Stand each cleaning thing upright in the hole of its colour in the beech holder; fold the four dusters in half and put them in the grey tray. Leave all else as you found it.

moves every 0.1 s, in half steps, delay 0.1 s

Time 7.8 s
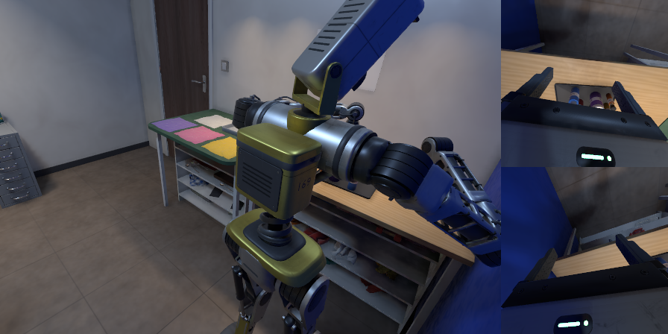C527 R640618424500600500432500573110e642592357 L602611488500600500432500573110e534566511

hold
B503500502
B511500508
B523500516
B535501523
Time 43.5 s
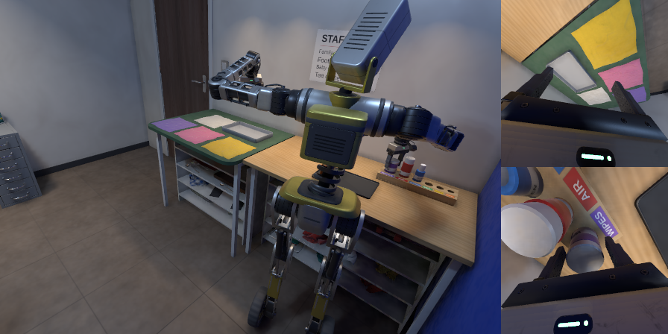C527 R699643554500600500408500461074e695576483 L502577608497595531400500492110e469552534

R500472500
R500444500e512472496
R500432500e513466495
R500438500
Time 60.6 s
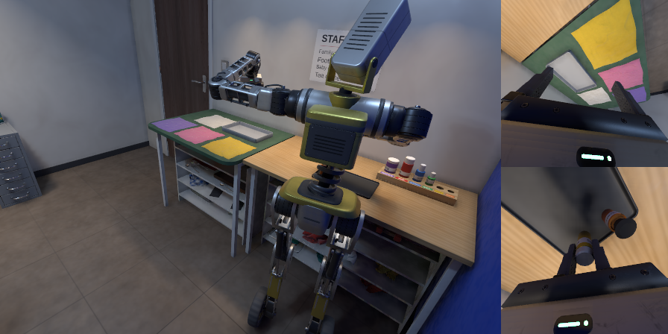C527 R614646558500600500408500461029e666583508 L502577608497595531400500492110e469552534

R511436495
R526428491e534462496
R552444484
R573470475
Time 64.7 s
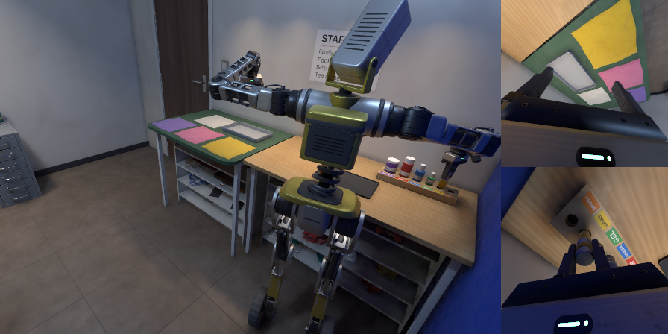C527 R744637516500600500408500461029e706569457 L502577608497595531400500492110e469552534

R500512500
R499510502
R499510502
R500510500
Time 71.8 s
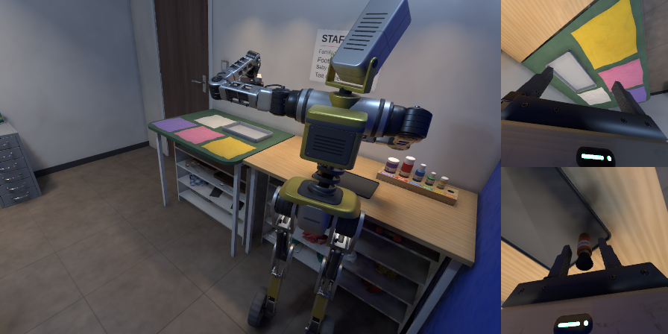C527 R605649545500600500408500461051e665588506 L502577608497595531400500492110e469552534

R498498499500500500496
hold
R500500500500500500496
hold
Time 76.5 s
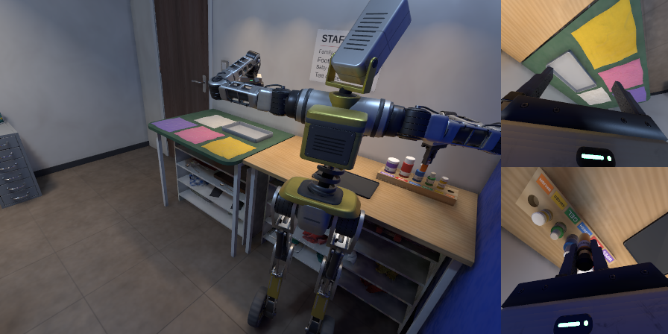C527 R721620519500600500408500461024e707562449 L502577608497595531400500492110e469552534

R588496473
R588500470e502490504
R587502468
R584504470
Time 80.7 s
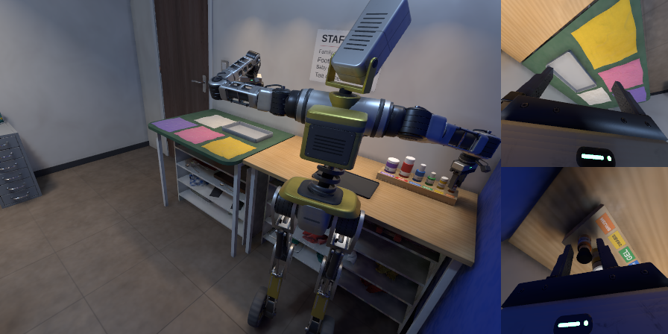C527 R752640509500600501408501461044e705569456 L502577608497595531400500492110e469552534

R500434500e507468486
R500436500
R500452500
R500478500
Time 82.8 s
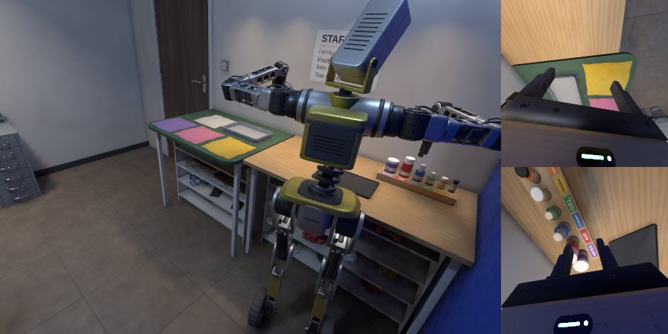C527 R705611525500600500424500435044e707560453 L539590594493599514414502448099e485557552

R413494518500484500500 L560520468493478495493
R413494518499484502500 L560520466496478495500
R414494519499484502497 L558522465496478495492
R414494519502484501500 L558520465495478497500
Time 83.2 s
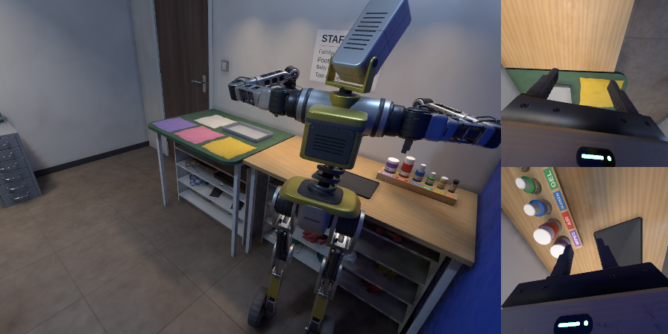C527 R686610529500600499432500427044e706561461 L552594587494599509424501434084e492559557

R414494519502484501500 L556522463495478497491
R414494519500484500500 L555522462496480495500
R414494519500486500500 L554520460496480495489e530506516
R413494518499486502500 L553520458496480495500e530492516
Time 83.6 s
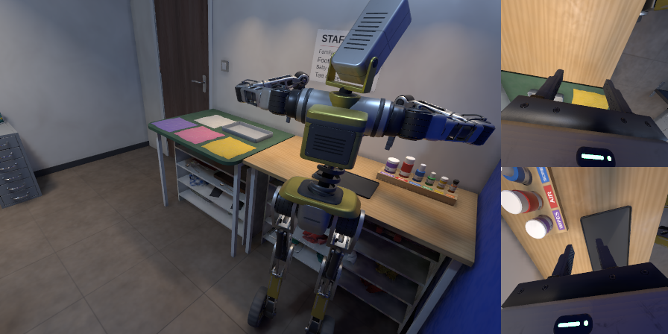C527 R667608533500600500441500419041e703563473 L565599579496600505436501423065e499561561

R414494519499484502500e474496562 L553520458496480495488
R414492519500484500500 L554520457496480495500
R420492518500484500500 L550520459498480496492
R428496514500486500500 L544518464498482496500
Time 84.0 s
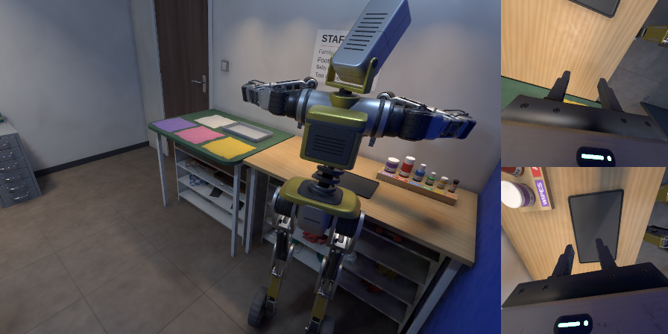C527 R648607537500600500451500413041e696562487 L576604569498600502449501414044e507562565

R442496511502490501500 L535514470497486498496
R457496510501492503500 L525510478498490499500
R476498508 L516506487498494499500
R491500503
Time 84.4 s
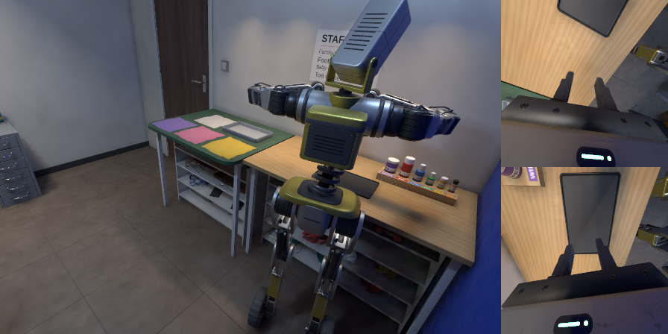C527 R637606540499600500458500409041e691563494 L583606563500600500457500410040e513564566

hold
hold
B497500500
B489500500
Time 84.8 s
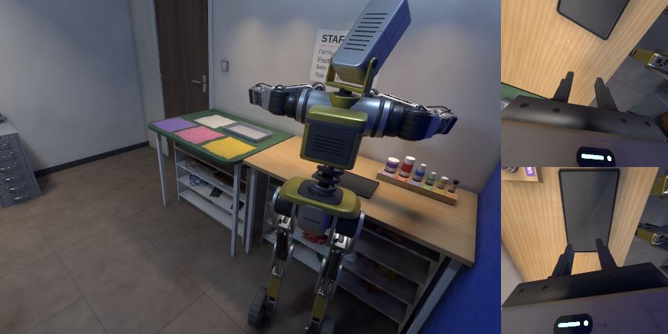C527 R636606540499600500458499409041e691563494 L583607563500600500458499409040e512564566

B478500500
R498498496 B466500500
B456500499
B448500499
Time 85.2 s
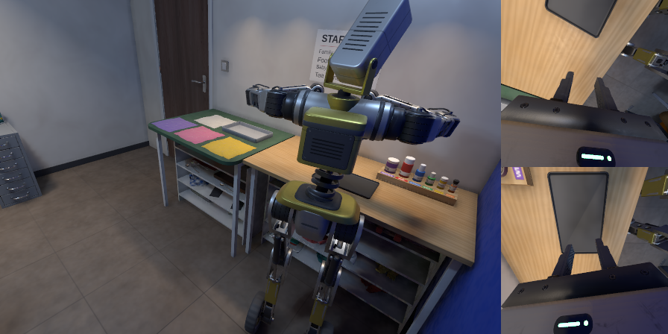C527 R631606527499600500457499409041e685563481 L578607551500600499457499409040e507564553

B442500499
B437500500
B435500500
B435500499
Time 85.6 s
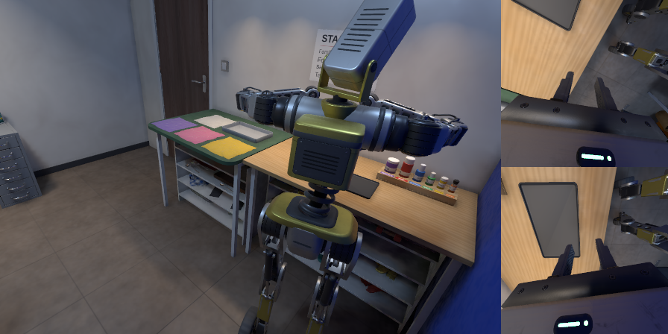C527 R619606502499600500457499410041e674563457 L566606526500600500457500410040e496564529

B438500499
B442500500
B448500500
B456500499
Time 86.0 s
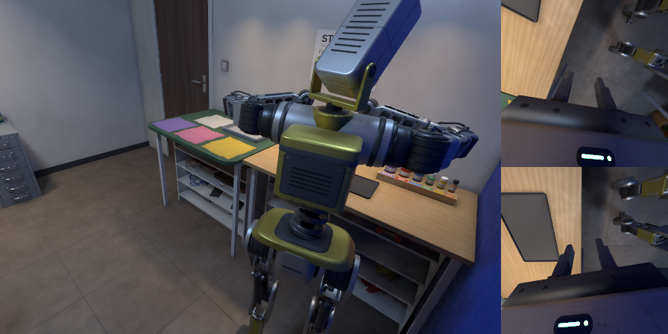C527 R608606479499600500457500410041e663563433 L556606502500600500457500410040e485564506

B466500499
B477500500
L501502503500500500500 B489500500
B498500502
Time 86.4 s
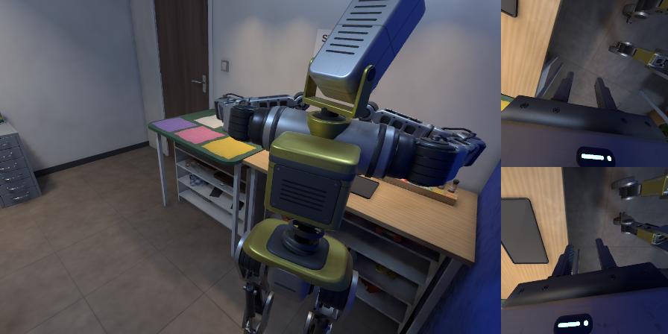C527 R604606468499600500457500410041e658563423 L551606492500600500457500410040e480564496

B502500508
B502500516
B502500524
B502500531
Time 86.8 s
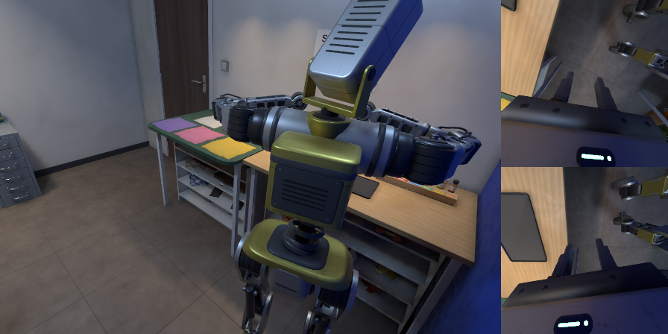C527 R601606472499600500461499408041e657563429 L547607493500600500461500408040e476564494

R499500502 B503500538
B503500545
L498500499 B504501552
B505501558
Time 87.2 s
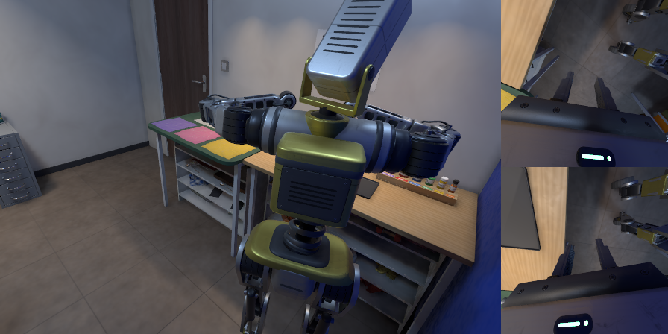C527 R589606480499600500474499403041e651563445 L533607494500600500474500403040e463564485

L497500501 B506500563
B506500568
R500500500 B506500572
R497500501501498498500 B506501575
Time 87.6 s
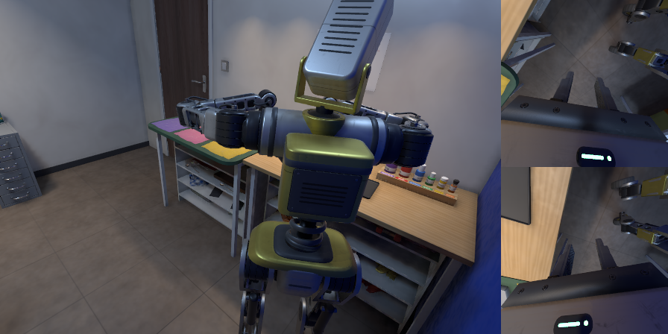C527 R571606490499600499494499400041e639563468 L513606492500600500494500400040e446564468

L500500500500498500500 B507501578
R500500500500500500500 B507501581
L500500500 B507500582
B507500582
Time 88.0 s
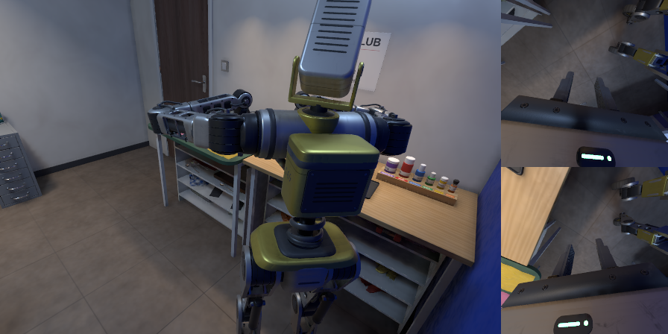C527 R546606497500600499519500402041e617563492 L490607484500600500519500402040e431564445

B507500582
B507501581
B507501580
B506501577
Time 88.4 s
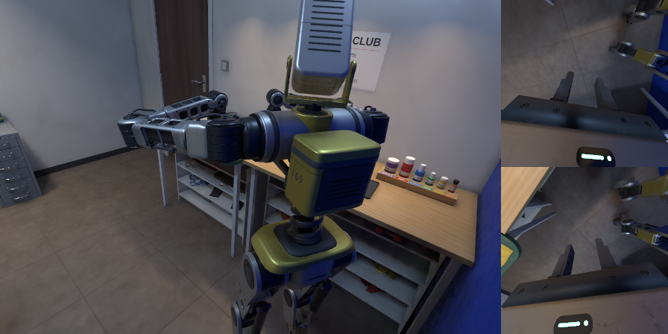C527 R521606497500600499543499410041e591563509 L469607471500600500543500410040e421564418

B506500574
B506500570
B506500565
B505500560
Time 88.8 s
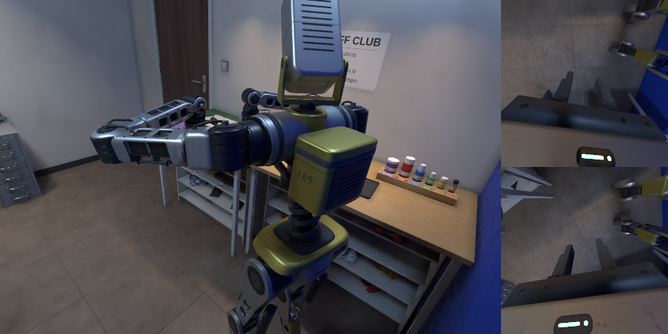C527 R499606492500600499561499421041e565563519 L454607455500600500562500421040e419564393

B505500554
B504501548
B504501542
B503500535
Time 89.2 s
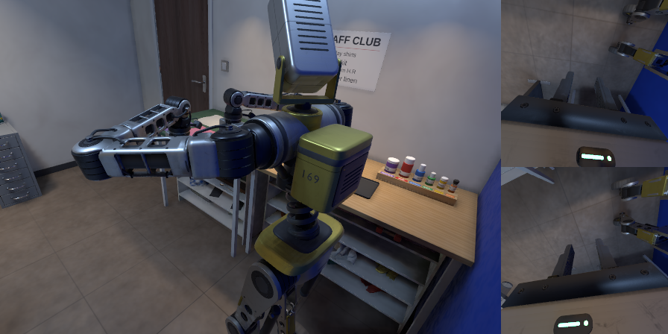C527 R485606485500600500573500431041e546563522 L446607442500600500573500431040e421564376

R502500501 L502500501 B502500527
B501500519
L502500501500502500500 B501500512
L499500502
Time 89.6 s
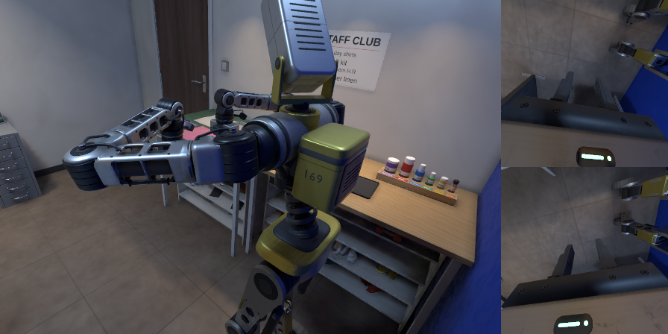C527 R479606482500600500577500436041e538563523 L443607437500600500577500436040e422564369

R502500501 B503500500
B508500499
B513500500
B518500500
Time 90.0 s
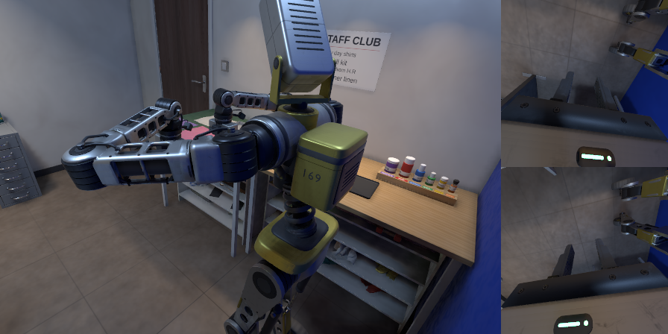C527 R477606484500600500577500436041e536563525 L441606439500600500576500436040e420564371

B523500500
B529500500
B533500500
B537500500
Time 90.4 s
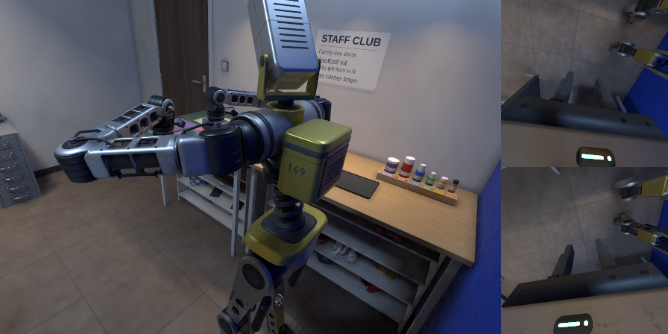C527 R468606492500600500577500436041e526563533 L432606447500600500576500435040e411564379

B542500500
B546500500
B550500500
B553500500
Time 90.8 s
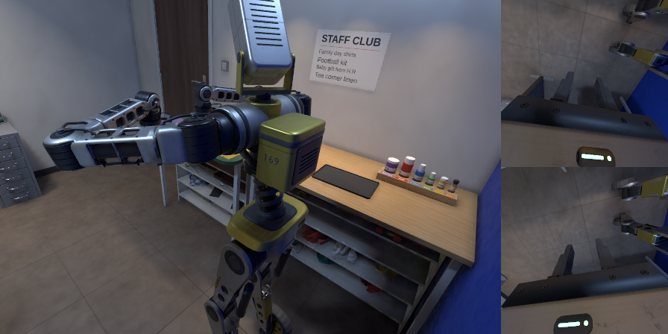C527 R453606504500600500577500436041e511563545 L417606459500600500576500435040e395564392

B557500500
B560500500
B563500500
B565500500
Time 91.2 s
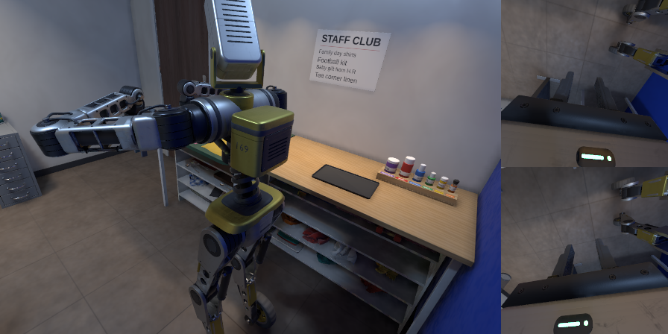C527 R433606521500600500577500436041e491563562 L396606476500600500576500436040e375564408

B568500500
B570500500
B571500500
B572500500
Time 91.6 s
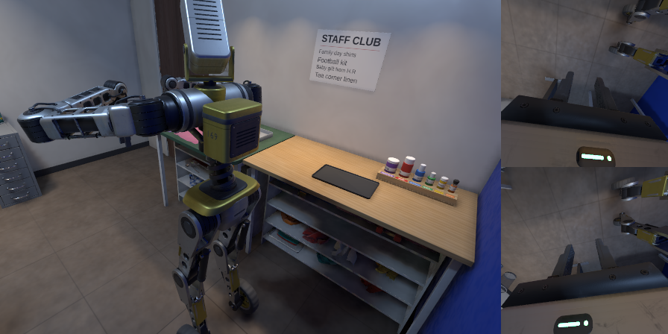C527 R409606541500600500577500436041e467563582 L373607496500600500576500436040e352564428

B573500500
B574500500
B574500500
B574500500
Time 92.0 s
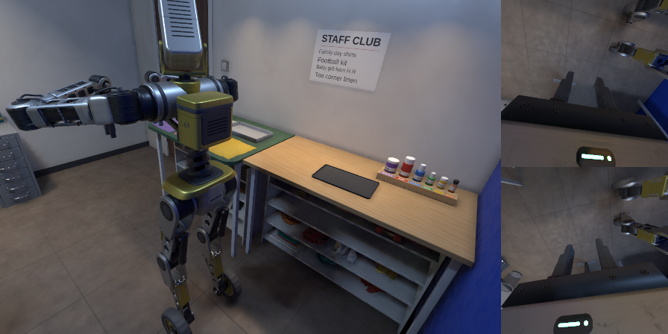C527 R384606562500600500577500436041e442563603 L348607517500600500576500436040e327564449

B573500500
B572500500
B571500500
B569500500
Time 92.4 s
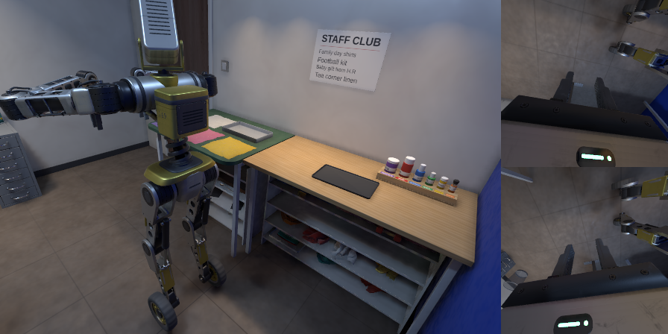C527 R360606582500600500577500436041e418563623 L323606537500600500576500436040e302564469

B567500500
B565500499
B563500499
B560500500
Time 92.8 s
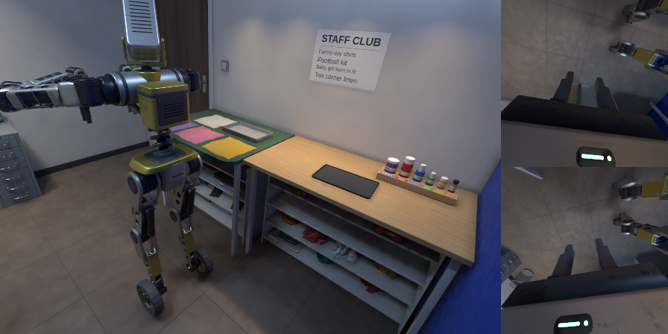C527 R338606601500600500577500436041e396563642 L301607556500600500576500435040e280564488

B556500500
B552500500
B548500500
B545500500
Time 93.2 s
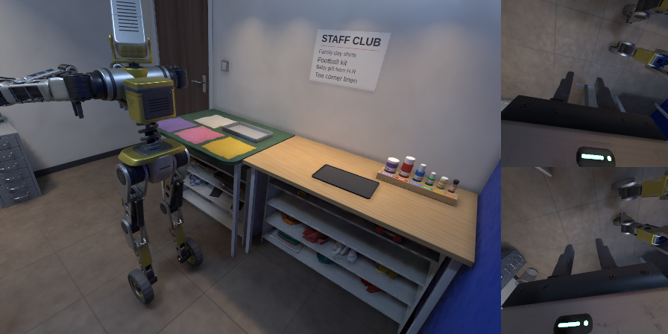C527 R320606616500600499577500436041e378563657 L283607571500600500576500435040e262564503

B541500500
B536500500
B531500500
B527500500
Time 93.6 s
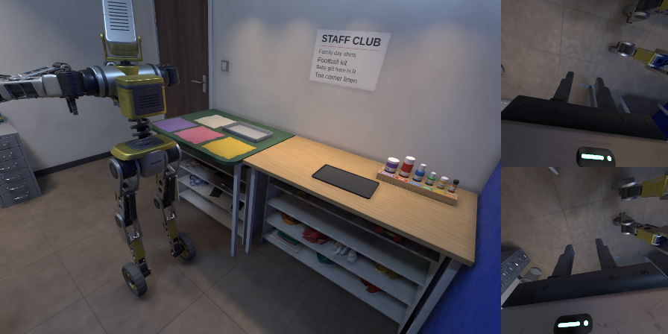C527 R307606626500600499577499436041e366563667 L271607581500600500576500435040e250564513

B522500500
B517500500
B512500500
B507500500
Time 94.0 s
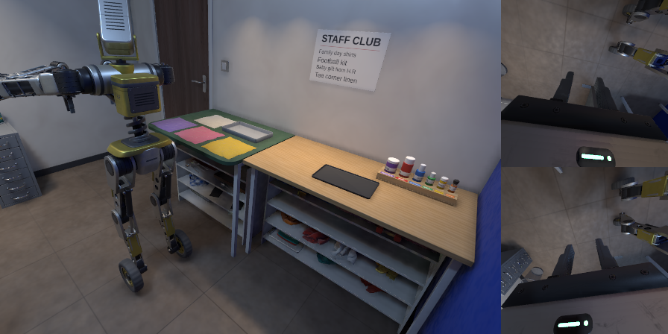C527 R301606631500600499577500436041e359563672 L265607586500600500576500435040e244564518

B502500499
B501500495
B502500488
B505500480
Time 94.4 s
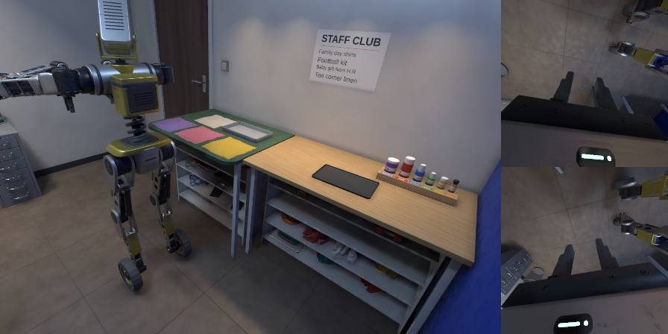C527 R302606633500600500576500435041e361563673 L265606588500600500575500434040e242564521

L501500503 B507500472
B508500465
R502500501 B510499458
R502500501500502500500 B511499452
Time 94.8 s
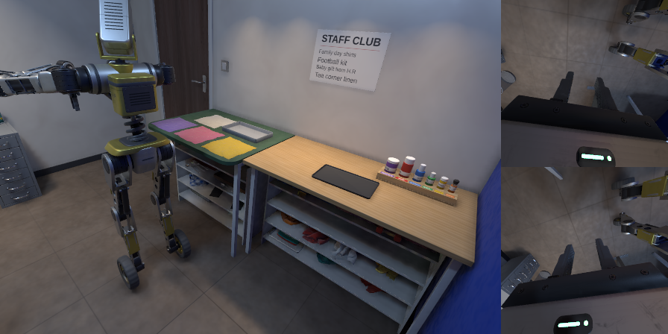C527 R308606641500600500569500427041e371563675 L266606601500600500568500427040e237564536

B513499446
B514500441
B515499436
B516499432
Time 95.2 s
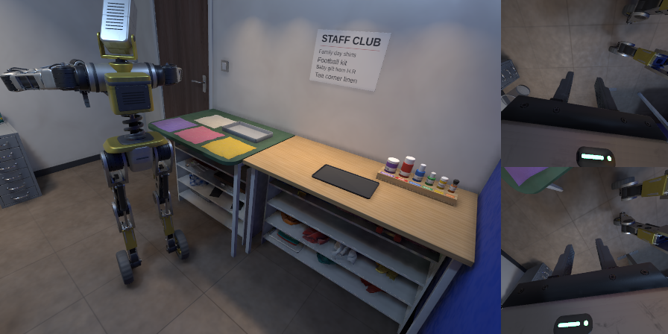C527 R320606654500600500554500416041e388563676 L272606622500600500554500416040e232564563

L502500501 B517499428
B517499424
B518498421
R503500499 L502500501 B519498419
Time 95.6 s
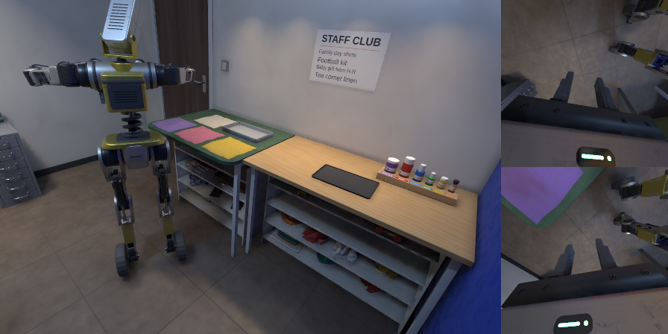C527 R339606666500600500533500406041e410563672 L285606646500600500533500406040e232564599

B519499418
B519499417
B519499417
B519498418
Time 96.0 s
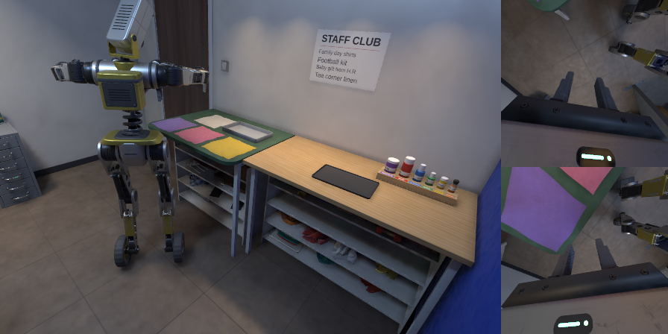C527 R362606675500600500508500400041e432563663 L305607669500600500508500400040e242564636

B519498420
B518499422
B517499424
B516499427
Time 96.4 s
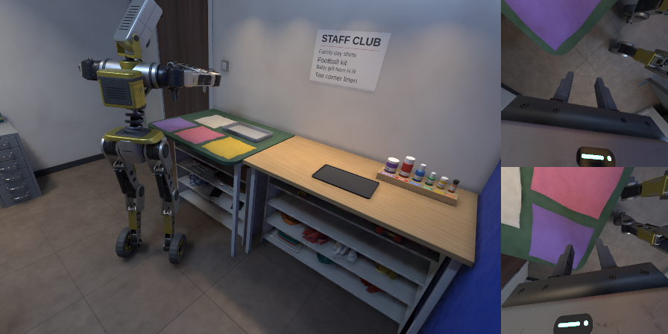C527 R386606677500600500484500401041e451563648 L329607685500600500484500401040e260564669

B516499431
B515499436
B514499442
L498500499 B512499447
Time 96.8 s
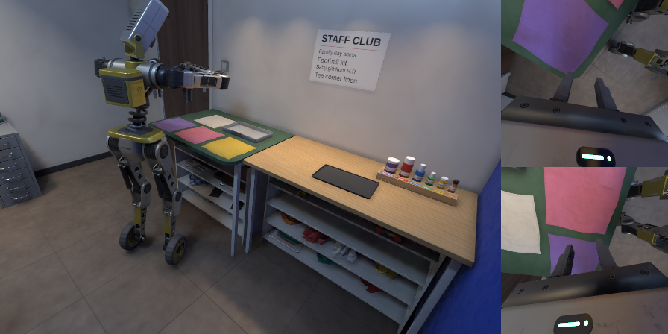C527 R405606675500600500465500406041e463563634 L351607694500600500465500406040e280564691

B511500452
R497500501 B510500459
B508500466
B506500473
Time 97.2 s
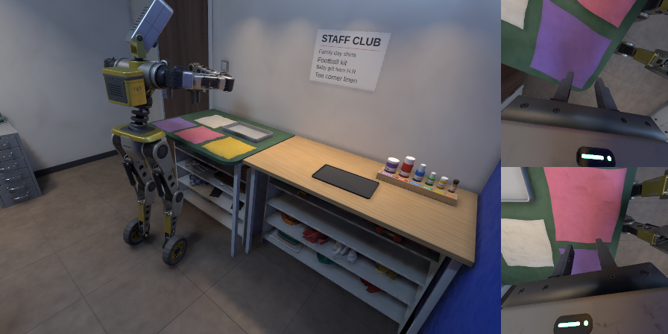C527 R417606672499600500453500412041e469563623 L366607698500600500453500412040e295564704

B504500480
B503500487
R499500502 L497500501
hold
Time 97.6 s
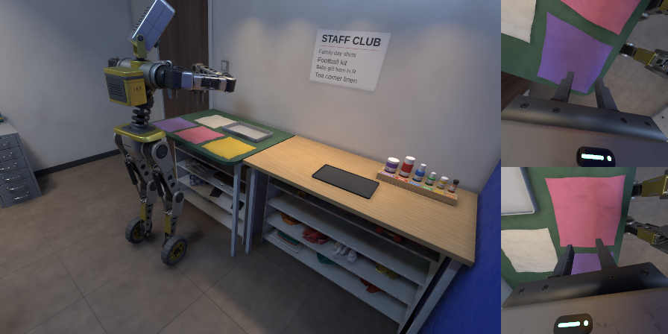C527 R421606670499600500449500414041e471563620 L371607698500600500449500414040e300564708

hold
hold
hold
hold
B504500492
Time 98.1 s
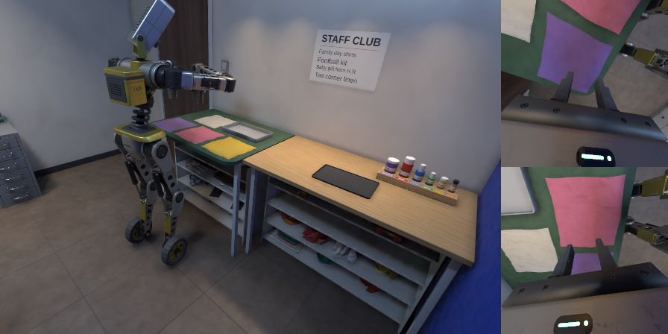C527 R421606670500600500449500414041e471563620 L370607698500600500449500414040e300564707

B512500476
B520499458
R504502501 L506502502 B527499445
B531498438
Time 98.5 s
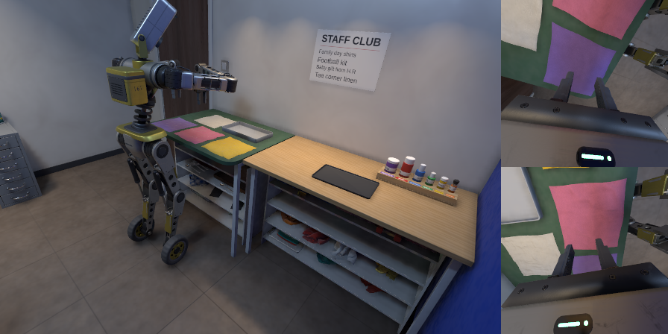C527 R430606669500600500442500419041e477563613 L382607701500600500442500419040e317564719

B531498437
B528498442
B523499453
B515500468
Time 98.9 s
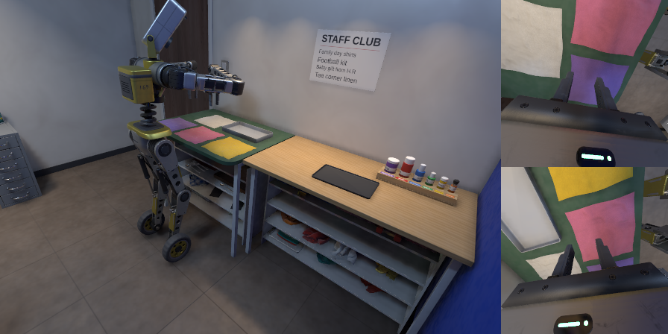C527 R450606665499600500428500431041e486563601 L409607705500600500428500430040e346564734

B506500486
R497498501 L494498501
hold
hold
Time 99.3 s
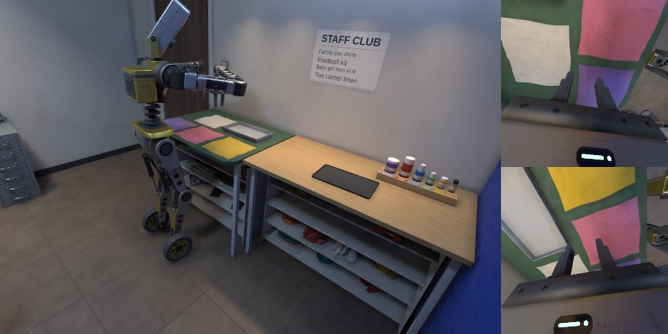C527 R454606663499600500425500434041e486563600 L414606705500600500425500433040e350564736

R502502501
hold
hold
R493518493500498500500 L492518490500498500500
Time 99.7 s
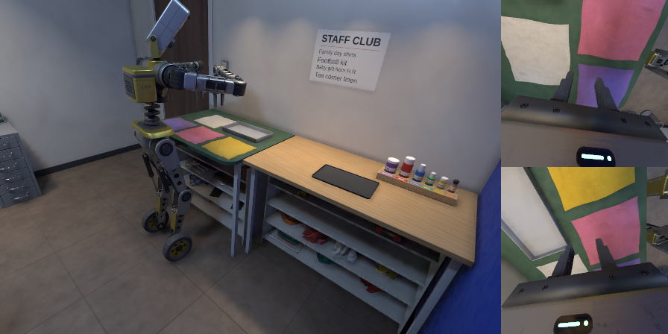C527 R454606663500600500425500433041e486563600 L414606705500600500425500433040e350564736

R485540487500496500500 L485540480500496500500
R479560481500494500500 L478560468500494500500
R475574476500492500500 L474572463500492500500
R472580474500490500500 L472578459500490500500
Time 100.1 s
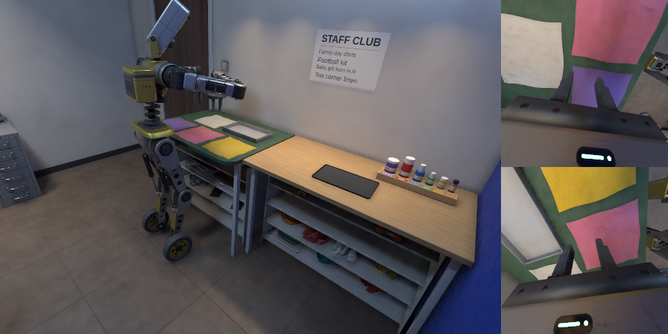C527 R449618659500600500428500430041e486569597 L410619699500600500428500430040e348570735

R470580473500490500500 L470578458500490500500
R470580473500490500500 L470578458500490500500
R472580474500492500500 L472578459500492500500
R474580475500492500500 L474578460500492500500
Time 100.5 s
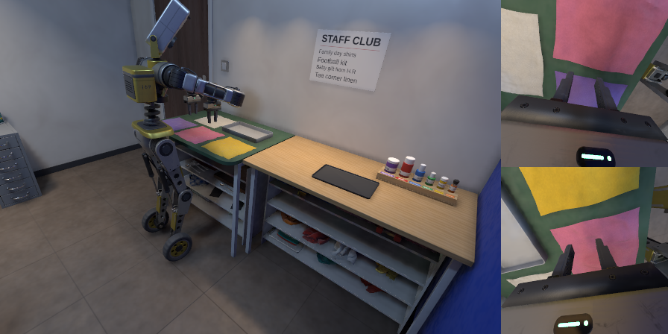C527 R443636653500600500434500425041e484578594 L404636690500600500434500425040e345579732

R476580479501492498500 L475580466500492500500
R484576484 L481576478
R493566493500498500500e489524498 L491568489500498500500
R497552498 L498554496
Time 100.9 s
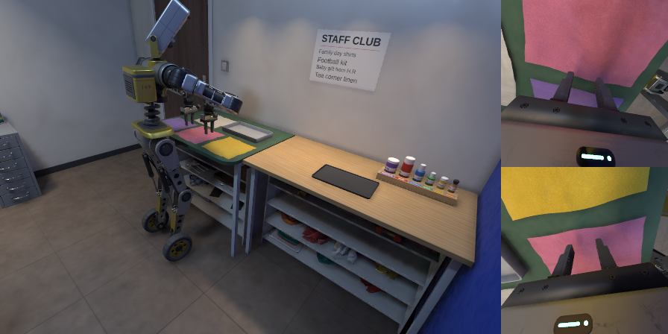C527 R439653650500600500437500423041e481586593 L399652685500600500437500423040e344587729

R500536500 L501538498
R500518500 L500518500
hold
hold
